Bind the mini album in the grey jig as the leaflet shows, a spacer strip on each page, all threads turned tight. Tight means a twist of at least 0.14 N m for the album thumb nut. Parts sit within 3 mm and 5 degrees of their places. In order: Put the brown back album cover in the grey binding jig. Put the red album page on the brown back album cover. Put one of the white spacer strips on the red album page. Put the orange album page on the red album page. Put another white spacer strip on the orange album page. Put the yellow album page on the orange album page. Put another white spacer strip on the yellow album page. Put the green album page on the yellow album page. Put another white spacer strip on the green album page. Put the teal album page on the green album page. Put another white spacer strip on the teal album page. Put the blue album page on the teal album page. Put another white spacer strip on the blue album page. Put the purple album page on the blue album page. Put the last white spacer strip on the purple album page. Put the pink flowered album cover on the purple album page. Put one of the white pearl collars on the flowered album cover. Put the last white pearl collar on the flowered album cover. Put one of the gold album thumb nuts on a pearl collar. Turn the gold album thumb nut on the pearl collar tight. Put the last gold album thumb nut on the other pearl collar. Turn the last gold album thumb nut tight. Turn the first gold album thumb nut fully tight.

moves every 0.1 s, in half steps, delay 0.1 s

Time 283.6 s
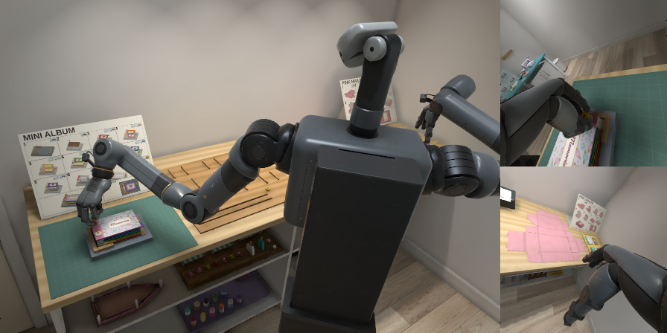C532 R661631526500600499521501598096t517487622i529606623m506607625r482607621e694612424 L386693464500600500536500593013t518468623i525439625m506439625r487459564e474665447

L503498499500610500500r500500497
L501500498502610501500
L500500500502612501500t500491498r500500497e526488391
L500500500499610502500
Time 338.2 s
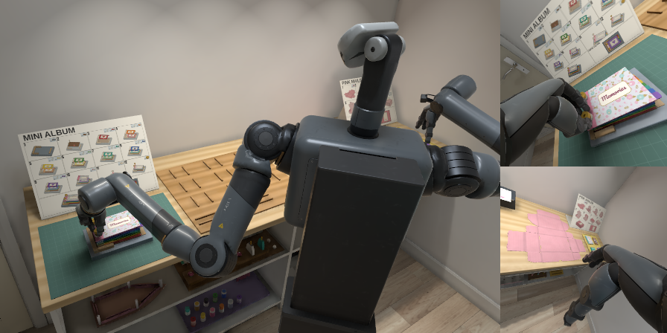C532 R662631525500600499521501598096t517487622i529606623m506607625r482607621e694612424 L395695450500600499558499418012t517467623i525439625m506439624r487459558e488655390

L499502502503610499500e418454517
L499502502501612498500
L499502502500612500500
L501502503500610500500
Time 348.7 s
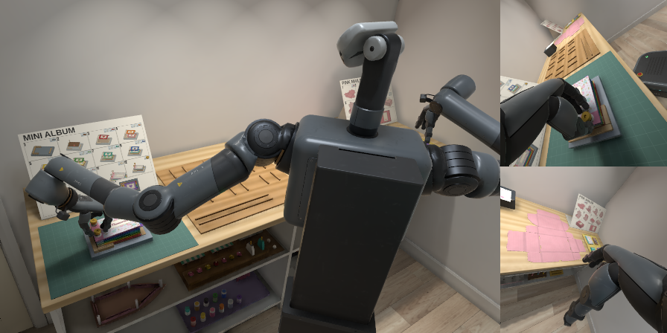C532 R661631525500600499521501598096t517487622i529606623m506607625r482607621e694612424 L395695449500600499438499421025t517474623i525433625m506433624r487460566e455633403

L502500501502388501500e590554436
L502500501502388501500
L501500503502388501500
L499500502502388501500e582544478
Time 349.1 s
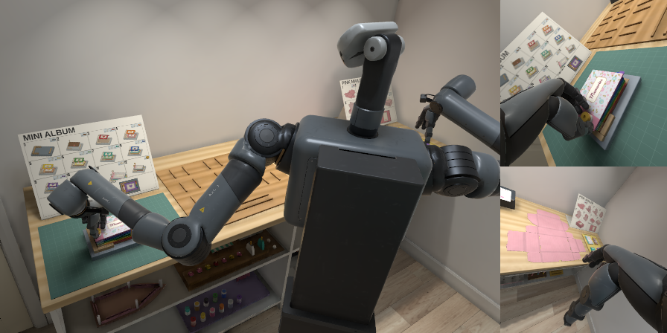C532 R661631526500600499521501598096t517487622i529606623m506607625r482607621e694612424 L395696450500600499517499401025t517474623i525433624m506433624r487460567e473642389

L499500502502388501500
L500498504501392503500e565566529
L501500506501396503500e548564544
L501500503501396503500
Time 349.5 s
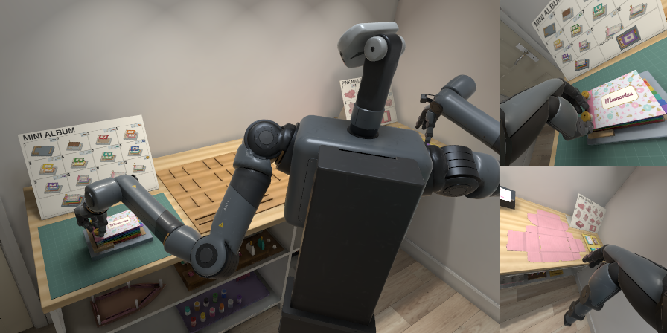C532 R662631525500600499521501598096t517487622i529606623m506607625r482607621e694612424 L395695451501600500583499445025t517474623i525433624m506433624r487460567e489653388

L499500502499392502500
L499500502500388500500
L499500502500388500500
L499500502498388499500
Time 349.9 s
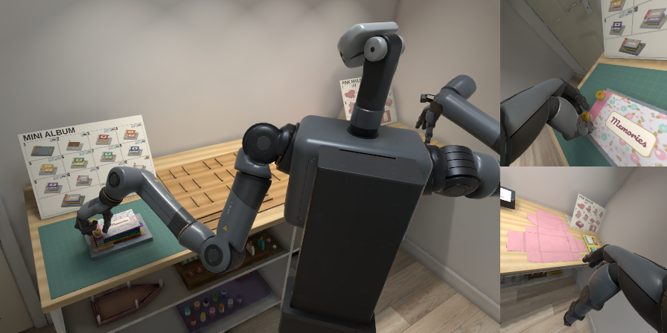C532 R662631525500600499521501598096t517487622i529606623m506607625r482607621e694612424 L395695451500600501598499522025t517474623i525433624m506433624r487460567e492666405

L500498500498388499500i500499500
L500498500498388499500t500495500i500504500m500504500
L500498500498388499500
L502500501498418499500m500504500e466488596
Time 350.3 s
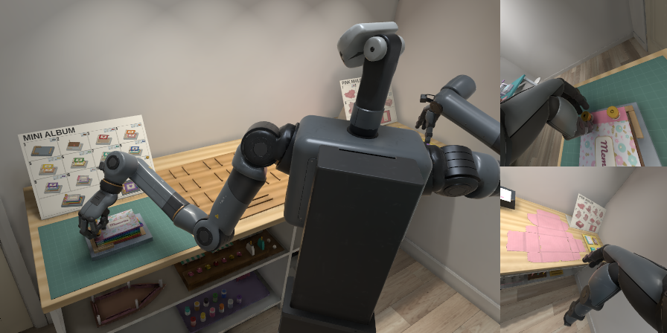C532 R662631525500600499521501598096t517487622i529606623m506607625r482607621e694612424 L394694451500600501549499587021t517472623i525434624m506434624r487460567e485671429

L502500501497462498500i500504500m500504500
Lt500501500i500504500m500504500
Lt500499500i500499500m500499500
L502500501500528500500t501495498i500500499m500500499r500500499e519510484
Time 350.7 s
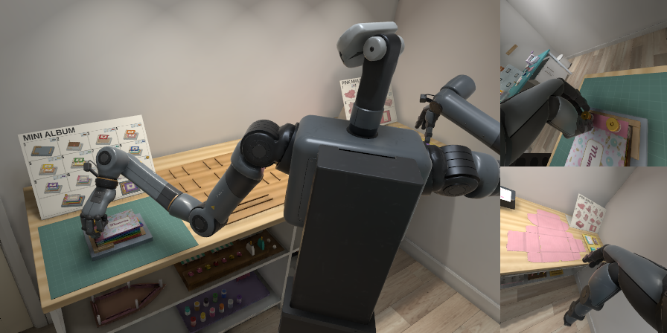C532 R661631525500600499521501598096t517487622i529606623m506607625r482607621e694612424 L394694451500600500524500597016t516471624i525438625m506438625r487460567e480669441

L499500502499574502500t501490497i500501499m500502498r500500497
L500498500499602502500t501490497i500504499m500504499e550516401
L503498499500610500500r500500497e546502385
L501498498500612500500r500500497
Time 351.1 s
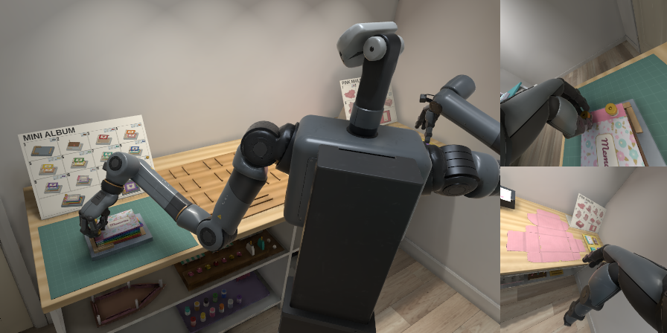C532 R662631526500600499521501598096t517487622i529606623m506607625r482607621e694612424 L395694452500600499572500569013t517467623i525437624m506438624r487460564e487672430

L500498500500612500500i500505499r500500497
L499500502502612501500r500500497e520466392
L499500502502614501500t499492498r500500497
L500498500502614501500
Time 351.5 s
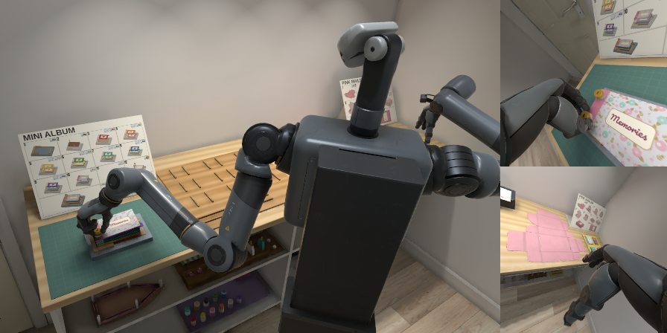C532 R662631526500600499521501598096t517487622i529606623m506607625r482607621e694612424 L395695451500600499600500493012t518468623i525438624m506439624r487460560e494668407

L500500500501612498500i500503499r500499498
L500500500501610498500e450428436
L499500502503606499500e444442469
L499500502503604499500i500504499r500499499
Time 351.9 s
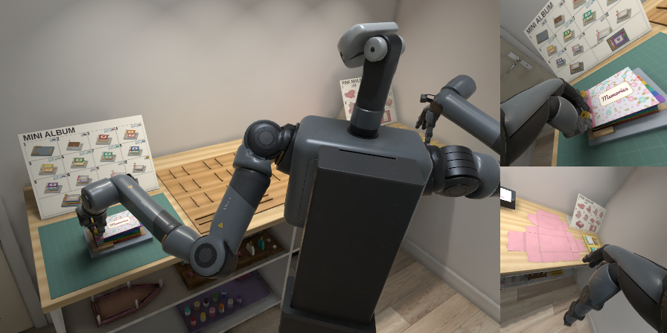C532 R662631525500600499521501598096t517487622i529606623m506607625r482607621e694612424 L395695450500600499563499422012t517467623i525438624m506439624r487459558e488653389

L499500502501608498500e420452511
L499500502501610498500
L499500502501612498500
L499500502501612498500
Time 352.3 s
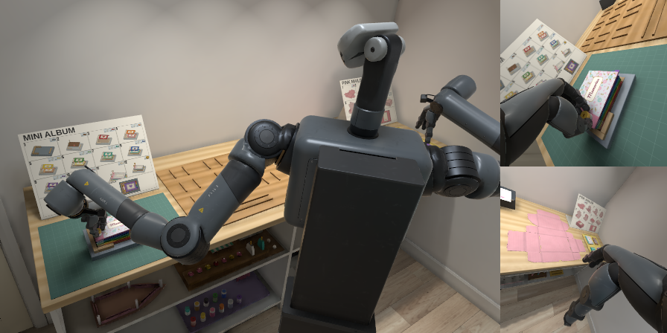C532 R662631525500600499521501598096t517487622i529606623m506607625r482607621e694612424 L395696449499600499488499401012t517467623i525438624m506439624r487458557e472643390

L499500502501612498500
L499498502500612500500e424452580
L499498502498612499500
L500498500498590499500e455462564
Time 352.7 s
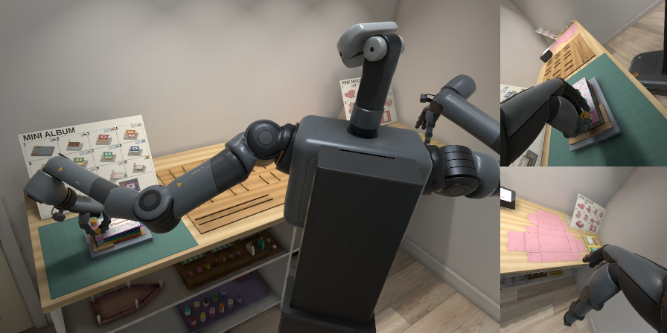C532 R661631525500600499521501598096t517487622i529606623m506607625r482607621e694612424 L394695449499600501418500443012t517468623i525438624m506439624r487458557e454634405

L502498501498546499500
L502498501
hold
hold
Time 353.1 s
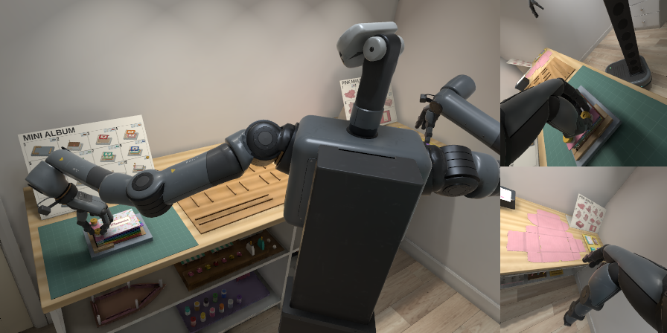C532 R661631525500600499521501598096t517487622i529606623m506607625r482607621e694612424 L394695449500600501405500470012t517468623i525439624m506439624r487458557e449629413

hold
Lt500496499i500502499m500501499
L502498501500502500500t500499500i500501500m500500501
Lt500501500i500499500m500499500
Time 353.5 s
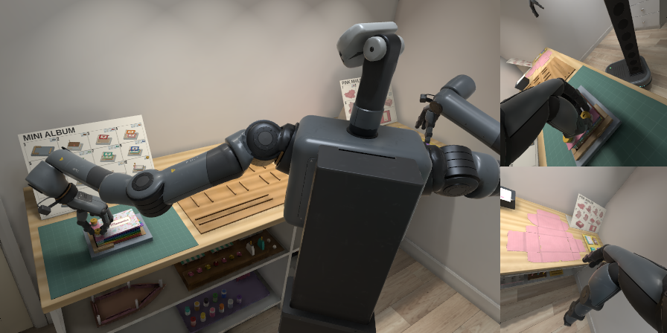C532 R661631525500600499521501598096t517487622i529606623m506607625r482607621e694612424 L394695449500600500405500470013t517468623i525438624m506439624r487458557e449629413

Lt500501500i500498500m500498500
Lt500502500i500497500m500497500
Lt500502500i500497500m500497500
Lt500502500
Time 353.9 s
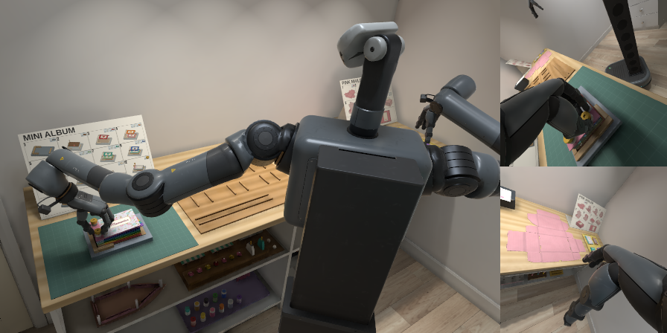C532 R662631525500600499521501598096t517487622i529606623m506607625r482607621e694612424 L394695449500600500404500471018t517471623i525436624m506436624r487458557e448629413

Lm500498500
Li500499500m500498500r500501505
Lt500501500i500499500r500502506
L500500500500474500500i500499500r500502506
L502502501500430500500i500499500m500499500r500501505
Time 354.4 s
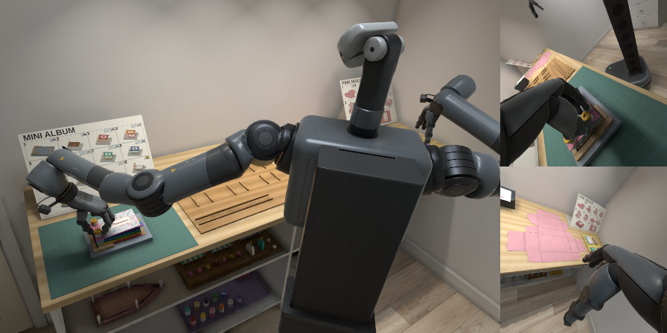C532 R662631525500600499521501598096t517487622i529606623m506607625r482607621e694612424 L394695449500600500405500469022t517472623i525434624m506433624r487460562e449629412

L502502501500402500500t500501500
L503498499500392500500e559526412
L502498501500388500500r500500501e573534416
L502498501502388501500e589554433
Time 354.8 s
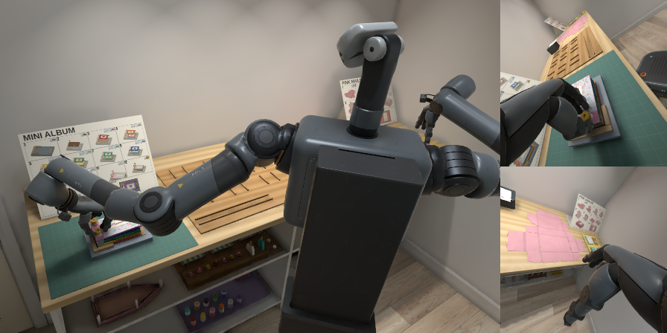C532 R661631525500600499521501598096t517487622i529606623m506607625r482607621e694612424 L395696449500600499441499419024t517473623i525433624m506433624r487460566e457634399

L501500503502388501500
L501500503502388501500e596566470
L499500502502390501500e592570492
L501500503502394501500
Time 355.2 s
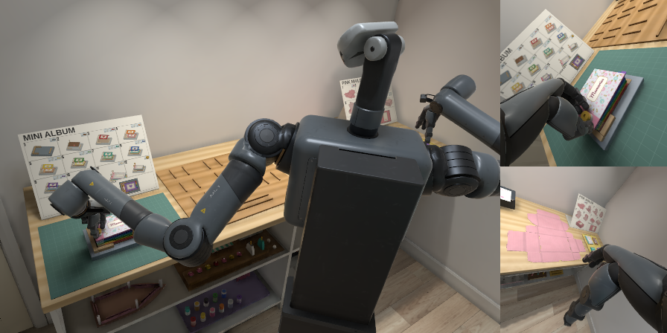C532 R662631525500600499521501598096t517487622i529606623m506607625r482607621e694612424 L395696450501600499521499402024t517473623i525433624m506433624r487460566e477645388

L501500503499396502500
L500500504499394502500
L500500504501390503500
L501500503499390502500
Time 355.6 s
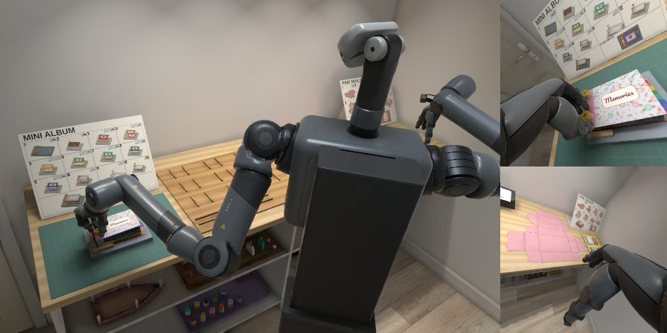C532 R662631525500600499521501598096t517487622i529606623m506607625r482607621e694612424 L395695451501600500590499456024t517473623i525433624m506433624r487460566e493661396

L501500503500388500500
L499500502500388500500
L497500501497390501500
L497500501497390501500e464520622
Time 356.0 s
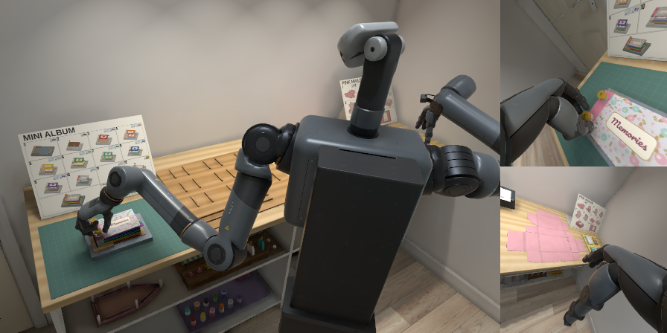C532 R662631525500600499521501598096t517487622i529606623m506607625r482607621e694612424 L395695451501600502596499527024t517473623i525433624m506433624r487460566e493670412

L499498502498388499500t500496500i500503500m500504500
L502498501499388497500i500504500
L502498501498406499500t500496500m500505500
L502498501497450498500t500501500i500504500m500505500
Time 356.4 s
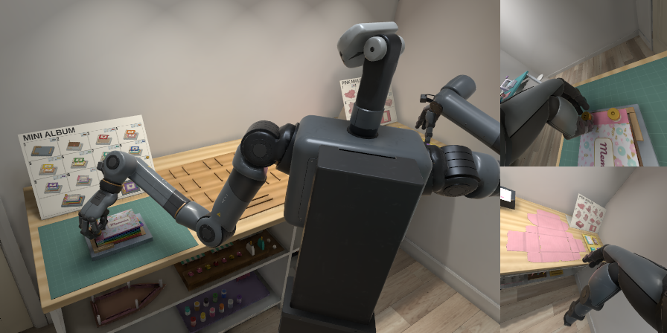C532 R662631526500600499521501598096t517487622i529606623m506607625r482607621e694612424 L394694451500600501545499589019t517471623i525435624m506435624r487460566e484671437

Li500504500m500505500e492494524
L501498498498498499500i500499500m500505500
L502500501500516500500m500505500
L501500503500560500500m500505500e535518458
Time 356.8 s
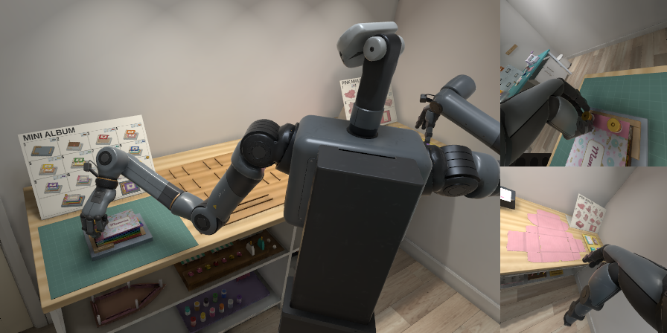C532 R661631525500600499521501598096t517487622i529606623m506607625r482607621e694612424 L394694451500600500524500597016t517472624i525438625m506441625r487460566e481669444

L499500502499596502500t500497500i500502500m500501499
L499500502499610502500t500493499i500505499m500502498r500499499e550512390
L499500502500612500500t501490498i499506499m500503498r500500497
L499502502500612500500
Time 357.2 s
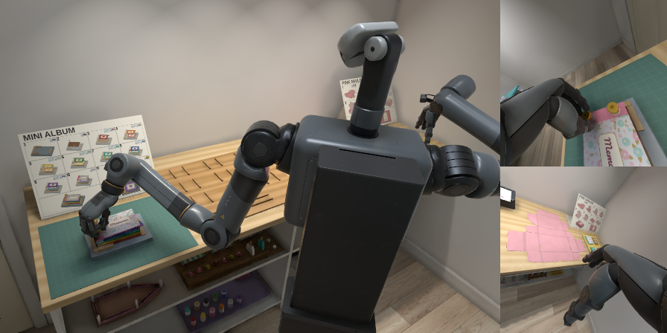C532 R662631525500600499521501598096t517487622i529606623m506607625r482607621e694612424 L395694451500600499582500558013t517470623i525438624m506443624r487460566e492672423

L501500503502610501500t500491497i499506498m500505498r500500497e525476395
L501500503500610500500r500500497
L501502503500612500500r500500497
L501500503501612498500r500500497
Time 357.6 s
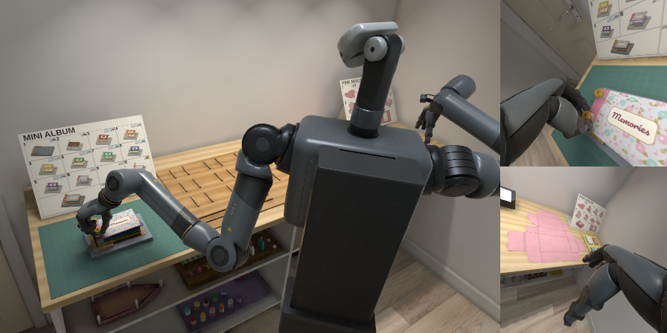C532 R661631525500600499521501598096t517487622i529606623m506607625r482607621e694612424 L395695451500600499599500489011t517469623i525438624m506443624r487460562e495668406

L502500501501610498500
L502500501501608498500t501491498r500499497e443440455
L502500501501608498500e434450485
L503500502501610498500
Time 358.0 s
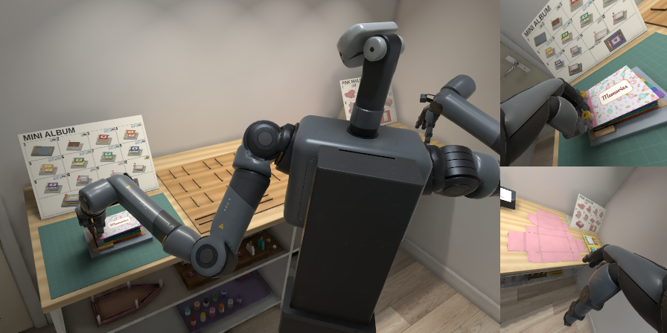C532 R661631525500600499521501598096t517487622i529606623m506607625r482607621e694612424 L395696450500600499559499420012t517469623i525439624m506444624r487460559e486654390

L503500502501610498500r500499499
L502500501501612498500
L502498501501610498500
L502498501501612498500
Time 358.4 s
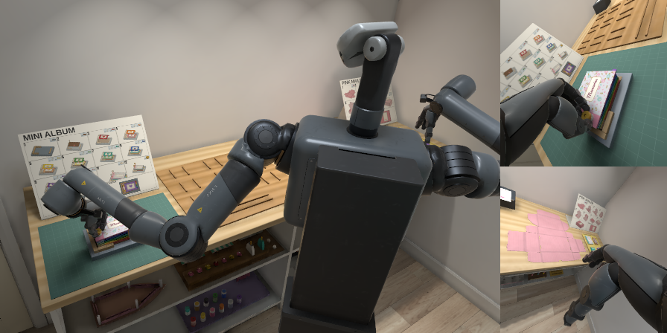C532 R661631525500600499521501598096t517487622i529606623m506607625r482607621e694612424 L395696450499600499481499402012t517469623i525439624m506444624r487458557e468643394

L501500498500610500500
L501500498500610500500e436450573
L499498497500598500500e450448561
L499498497500556500500
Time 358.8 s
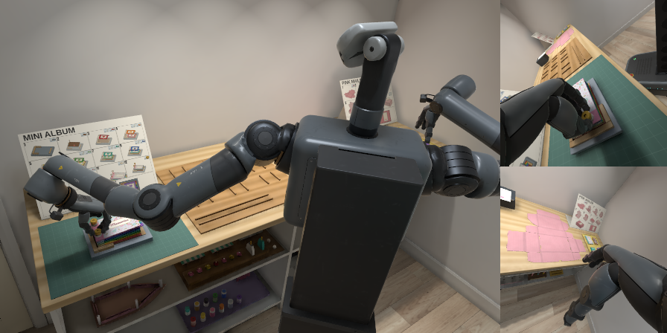C532 R661631525500600499521501598096t517487622i529606623m506607625r482607621e694612424 L395696449500600500414500448012t517470623i525439624m506444624r487458557e452633409

Lt501491498i500504499m500503499r500499499
R499500497 L500498496t501494498m500502499
Lt501493498r500499500
R500500500 Lt501492498m500504498
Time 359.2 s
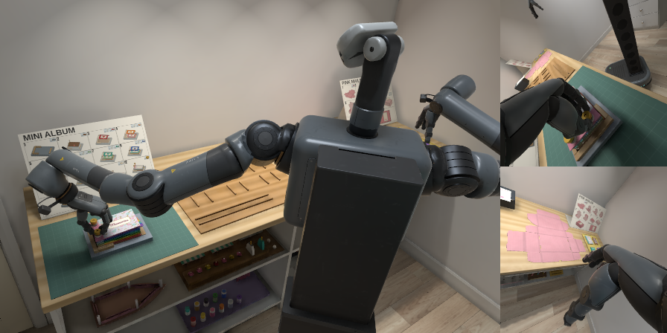C532 R661631525500600499522501598096t517487622i529606623m506607625r482607621e694612424 L394695449500600501404500471012t517469623i525439624m506444624r486457556e449629413

R503500499 L500500500t501495499i500503499m500502499
Lt500499500i500501500m500501500
Lt500501500i500499500m500499500
Lt500501500i500498500m500498500
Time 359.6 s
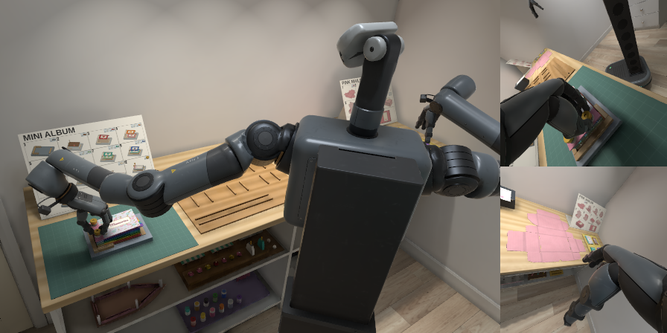C532 R662631526500600499521501598096t517487622i529606623m506607625r482607621e694612424 L394695449500600501404500471013t517470623i525438624m506443624r486457557e449629413

Lt500502500i500498500m500497500
Lt500503500i500497500m500497500
Lt500504500i500497500m500496500
Lt500501500i500498500m500496500
hold
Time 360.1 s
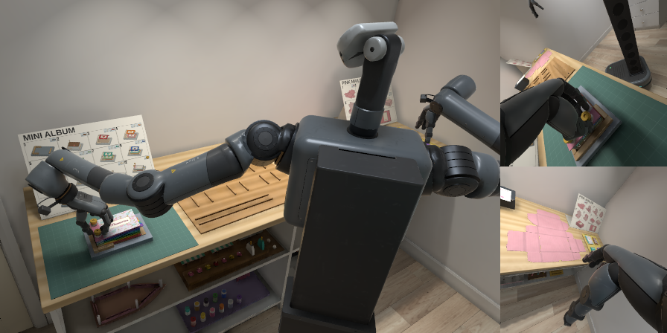C532 R662631525500600499521501598096t517487622i529606623m506607625r482607621e694612424 L394695449500600500404500470021t517474623i525434624m506438624r486457557e449629413

Lm500499500
L501500503500482500500m500496500r500502503
L502500504500440500500i500499500r500502506
L502500501500406500500r500502507e540520428
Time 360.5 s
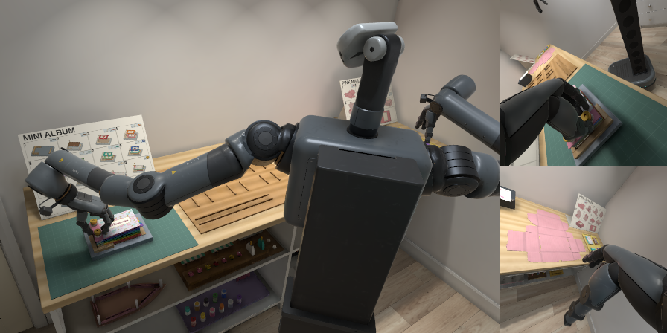C532 R662631526500600499521501598096t517487622i529606623m506607625r482607621e694612424 L394695449500600500409500460023t517473623i525434624m506435624r487458558e449630412

L503500499500392500500r500501506
L502498501500390500500r500501504
R500500500 L501498503502388501500e587554432
L501500503502388501500
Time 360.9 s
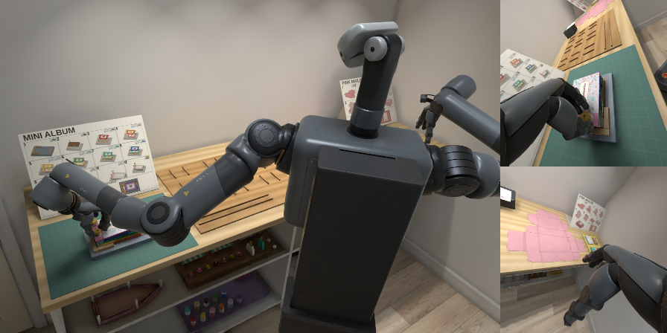C532 R662631525500600499521501598096t517487622i529606623m506607625r482607621e694612424 L395696449500600499465499406024t517473623i525433624m506433624r487460565e461635396

L501500503502388501500r500500501e591548453
L499500502502388501500
L501500503502388501500e580550489
L501498503502390501500
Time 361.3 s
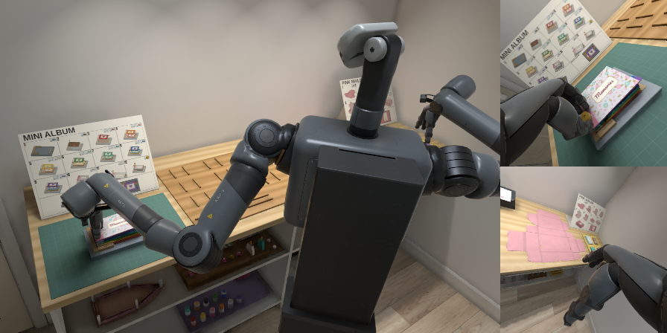C532 R662631525500600499521501598096t517487622i529606623m506607625r482607621e694612424 L395696450501600499546499411024t517473623i525433624m506433624r487460567e479645386

L500498504501392503500
L500500504501396503500
L500500504499394502500
L499500502499390502500
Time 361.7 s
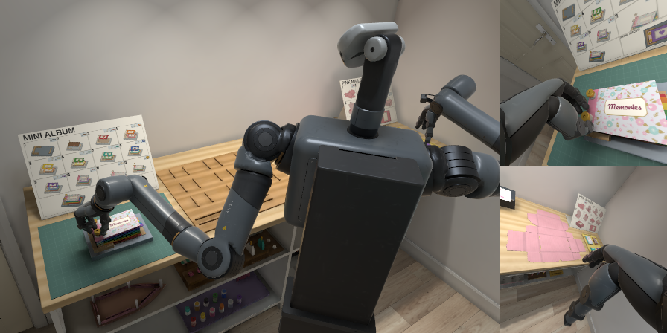C532 R662631525500600499521501598096t517487622i529606623m506607625r482607621e694612424 L395695451501600501596500471024t517473623i525433624m506433624r487460567e492659393

L500500500500388500500
L499500502500388500500e474534602
L499500502498388499500
L500500500498390499500t500497500i500503500m500503500e460514624
